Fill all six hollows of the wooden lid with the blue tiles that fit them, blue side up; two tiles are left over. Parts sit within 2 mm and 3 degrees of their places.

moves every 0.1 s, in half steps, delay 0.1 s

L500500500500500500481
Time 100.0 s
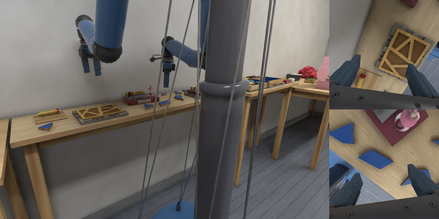C518 R503554530495600505502495600094e550514463 L409534496501600509576506435094e450502427

L508502503505500496500
L519504509512498488500
L536510516523496478500
L556516525536494468500
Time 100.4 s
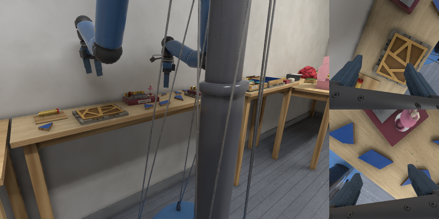C518 R503555530495600505502495600094e550514463 L413535498509598519578505437075e450504425

L574520532546492461500
L585520536549490458500
L591516535549488459500
L594514536551486463500
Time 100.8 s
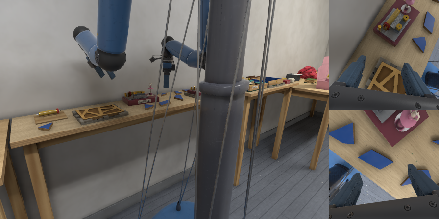C518 R503554530495600505502495600094e550514463 L431539505533579552583502444075e458510412

L580510529541486470500
L557506518530488479500
L531502510516492488500
L512500503506498495500
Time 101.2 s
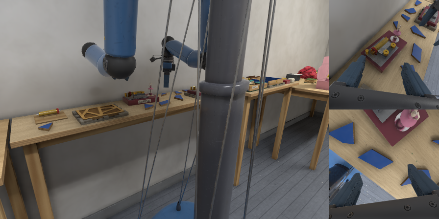C518 R503554530495600505502495600094e550514463 L444541510539558571588500452075e466513402

hold
hold
hold
L500500500 B500497499
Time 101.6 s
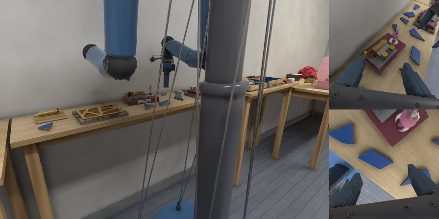C518 R503554530495600505502495600094e550514463 L444541510540557572588500452075e466513402

B501490495
B502481490
B503472486
B503463482
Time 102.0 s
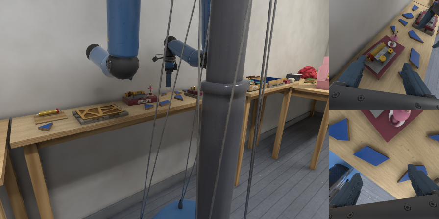C518 R509554536495600506505495600094e555514468 L450541517542557571586500449075e470513410

B503456478
B504450475
B504446473
B504444472
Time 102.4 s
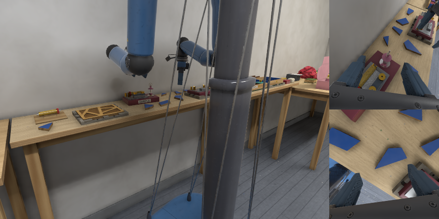C518 R532554555495600505512495599094e572514483 L471541541547557567582500443075e482513432

B504444472
B504445472
B504448473
B504452475
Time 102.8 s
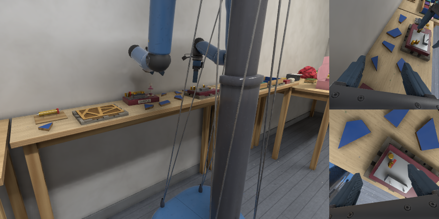C518 R558555574496600506521495598094e592514499 L497541565552558563577500436075e498513455

B504457479
B503463482
B502471486
B502481490
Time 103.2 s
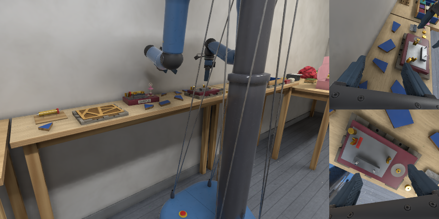C518 R577555585496600506526496596094e606514508 L516541580556558560573500432075e510513470

B501490494
hold
hold
hold
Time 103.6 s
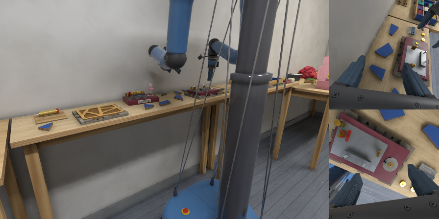C518 R580554586496600506527495596094e609514509 L518541582556558559572500431075e512513472

hold
hold
hold
L506516508498506501500 B500500500
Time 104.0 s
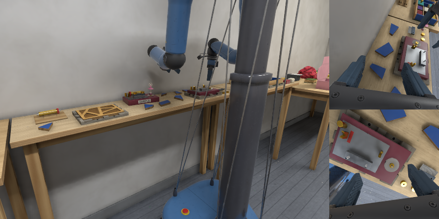C518 R580555587496600506527495596094e609514509 L518541582556557559572500431075e512513472

L511536515499512503500
L515562524497518504500
L521582530494524505500
L523590531494524507500
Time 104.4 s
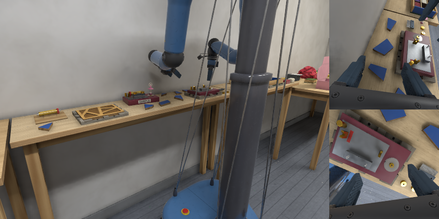C518 R580554586496600506527495596094e608514509 L522554587562560549562499422075e509511482

L521588526495518509500
L513570514496512506500
L505546502
L500522496
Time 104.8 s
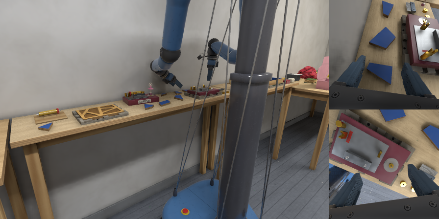C518 R580555587496600506527495596094e608514509 L525569591565564542554500416075e507507493

hold
hold
hold
L506516513499500503500
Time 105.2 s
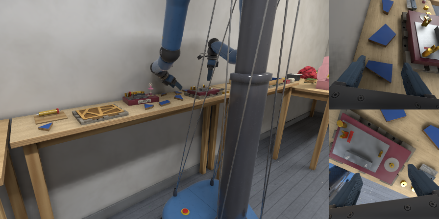C518 R580554586496600506527495596094e608514509 L525570590565564542554500416075e507507493

L510532522
L506536517
L501532506
L500518500
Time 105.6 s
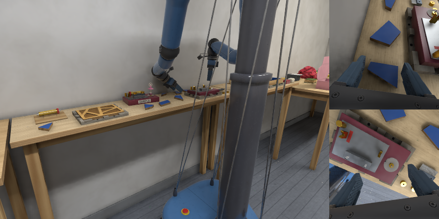C518 R580555587496600506527495596094e608514509 L526577594564565541554500416075e506503500

hold
L502500499
hold
hold
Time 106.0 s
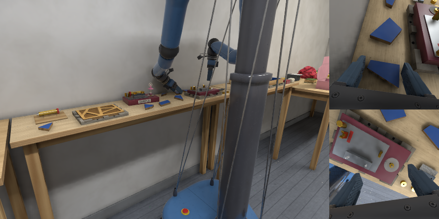C518 R580554586496600506527495596094e608514509 L526578594564565542554500416075e506503500

L498500501500500500460
L498500501500500500460
L500498500500500500460
hold
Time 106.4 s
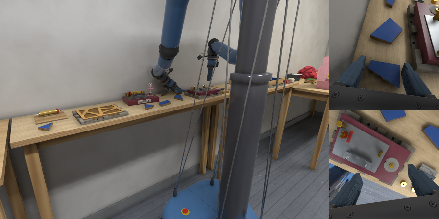C518 R580554586496600506527495596094e608514509 L526578594564565542554500416075e506503501

hold
L500500500500500500460
L500498500500500500490
L500490500500500500490
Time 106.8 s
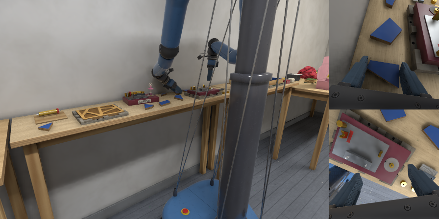C518 R580554586496600506527495596094e608514509 L526578594564565542554500416065e506503500

L499478498500500500490
L493460494502498499500
L484444485503496496500
L465430468506492495500
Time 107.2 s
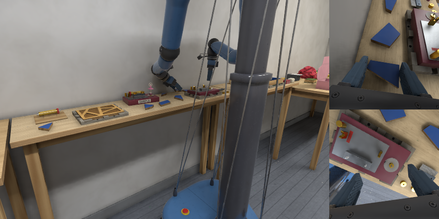C518 R580555586496600506527495596094e608514509 L524570592564564543556500417065e507506494

L443424449508488494500
L426424435505486496500
L416430429501486497500
L410440425499484498500
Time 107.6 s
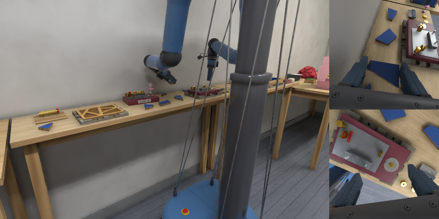C518 R580554586496600506527495596094e608514509 L509553579560561552564502423065e508512477

L405448425496482497500
L402458422495480498500
L399468421494476501500
L396480418497470504500
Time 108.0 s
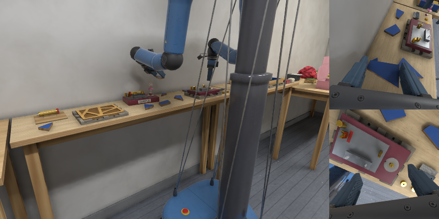C518 R580554586496600506527495596094e608514509 L488544562552562559575499434065e509514466

L396492414497466504500
L397502411496460502500
L397512411496452502500
L399520410496446502500
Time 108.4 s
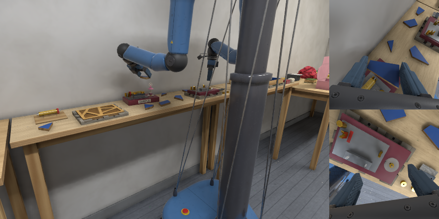C518 R580554586496600506527495596094e608514509 L466543542531564571592500460065e515515459

L400524408498440501500
L401530405498436501500
L402534402498434501500
L403540402498434501500
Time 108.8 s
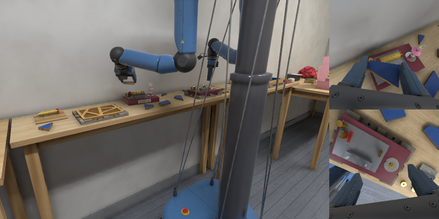C518 R580554586496600506527495596094e608514509 L444549522496564576600499506065e524514456

L407548400498434501500
L412558402498436501500
L423566410499442503500
L449568438499460503500
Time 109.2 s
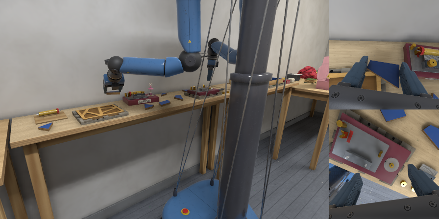C518 R580554586496600506527495596094e608514509 L426561501462564567587500550065e527514457

L475560465498478501500
L491540485498490501500
L497518495
hold
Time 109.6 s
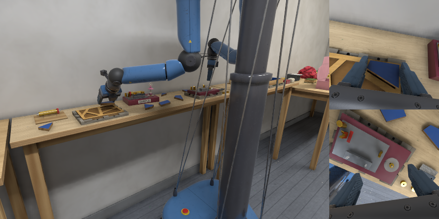C518 R580554586496600506527495596094e608514509 L422570496455564562581501558055e527514457

L500500500500500500460
L500500500500500500460
L500500500500500500460
hold
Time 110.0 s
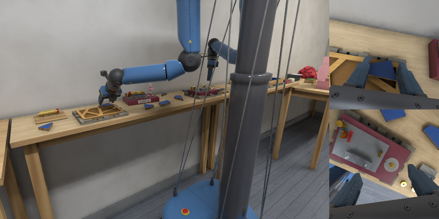C518 R580554586496600506527495596094e608514509 L422570496455564562581501558049e527514457

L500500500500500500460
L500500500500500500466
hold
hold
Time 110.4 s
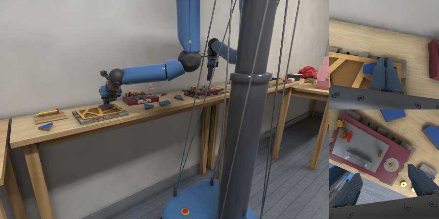C518 R580554586496600506527495596094e608514509 L422570496455564562581501558000e526514457

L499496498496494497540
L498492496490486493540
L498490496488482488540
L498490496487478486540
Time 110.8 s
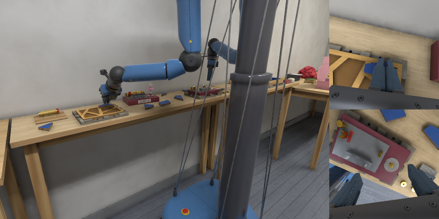C518 R580554586496600506527495596094e608514509 L422569496454570554576500565020e528514457

L494490496488472488540
L491492495490470489540
L489494496494474492532
L490496498496480495500
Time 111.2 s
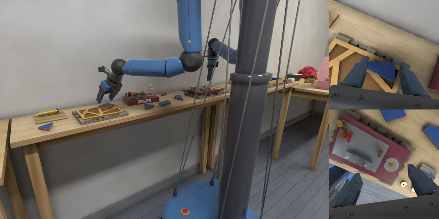C518 R580554586496600506527495596094e608514509 L420567495450578539561500579078e527514455

L496498500498488496500
L498500501
hold
hold
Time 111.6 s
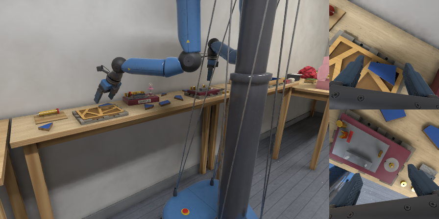C518 R580554586496600506527495596094e608514509 L420567495449579535557499582081e527514455

L502512499
L502524499498500501500
L502526499
L502522499
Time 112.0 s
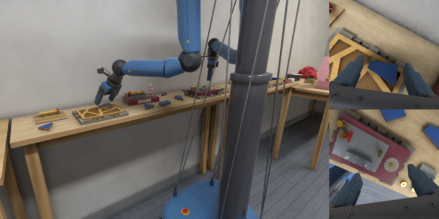C518 R580554586496600506527495596094e608514509 L420571495449579535557500582081e527514455

L500512500
L500504500
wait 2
L500500500500500500460
L500500500500500500460
L500498500500500500460
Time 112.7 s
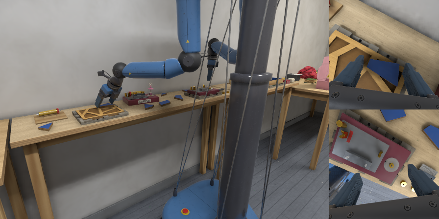C518 R580554586496600506527495596094e608514509 L420573495449579535557500582081e526514455

hold
L500500500500500500460
L500500500500500500490
L499496498500500500490
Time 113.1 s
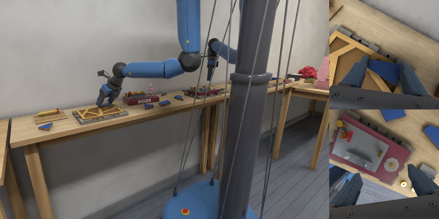C518 R580554586496600506527495596094e608514509 L420573495449579535557500582065e526514455

L499488498500500500490
L503488501500512500500
L509492505500532500500
L510496507500544500500
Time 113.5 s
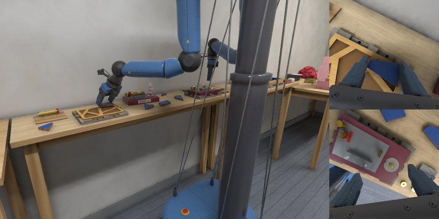C518 R580554586496600506527495596094e608514509 L421571495453579540566501575065e526514456

L509500505500544500500
L508502503500532500500
hold
hold
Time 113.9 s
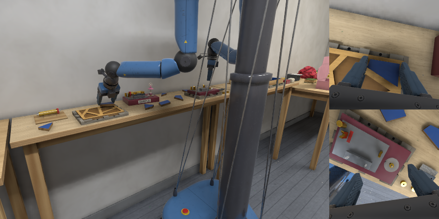C518 R580554586496600506527495596094e608514509 L422571496464579550581501558065e522514457

L502500499500500500500
hold
L500500500
L500502500
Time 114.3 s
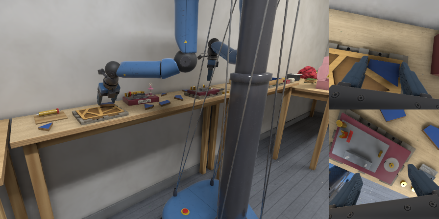C518 R580554586496600506527495596094e608514509 L422571496464579550581501558065e522514457

L501506502502500499500
L501508502
L500506500
L500506500
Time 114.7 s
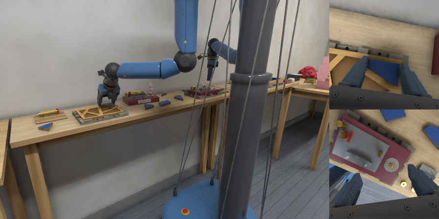C518 R580554586496600506527495596094e608514509 L422573496464578551581500558065e522514457

L500506500
L500506500
L500506500
L500504500
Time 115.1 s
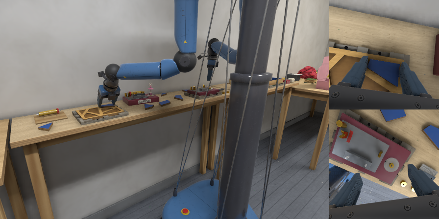C518 R580554586496600506527495596094e608514509 L422574496464578551581500558065e522514457

hold
L502502499
hold
hold
L502502499499500498516
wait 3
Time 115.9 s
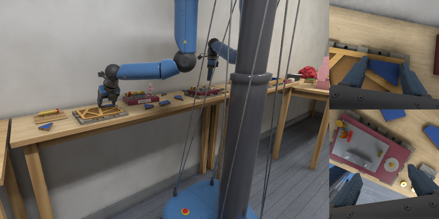C518 R580554586496600506527495596094e608514509 L423574496464579550581500558072e522514457

hold
hold
R503498507501504506500 L498494501
R510494522505512515500 L500484500
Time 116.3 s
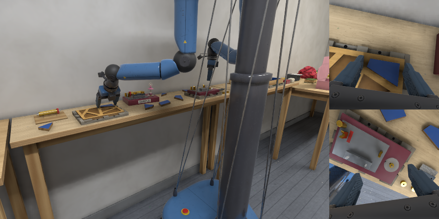C518 R580554587494600506528496596094e608514509 L422574496465579550581499558081e522514457

R519488542510524531500 L513470505503508501500
R531482563515536546500 L539460513505524502500
R544476581523542553500 L567460522507546501500
R555470594530542555500 L596472530510564502500
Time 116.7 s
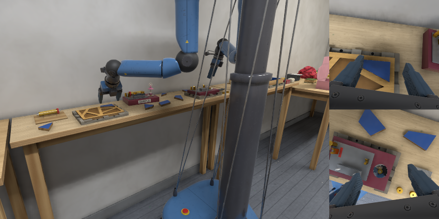C518 R587551600467592522552498585094e604514509 L431566499474577559591498542081e525514457

R564466600537540551500 L610486533512574501500
R572464603542538547500 L611492530512578501500
R567466592537532538500 L607498525511580499500
R551474567528522527500 L603502523510580498500
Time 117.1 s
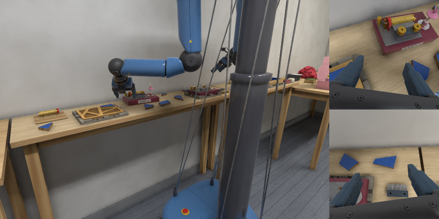C518 R601543622449565556574500567094e602514515 L454564505511571569599499486081e527514457

R531484538518512514500 L596506517512578497500
R511492515507506506500 L590512513511576495500
L570518509509562496500
L546526505507542497500
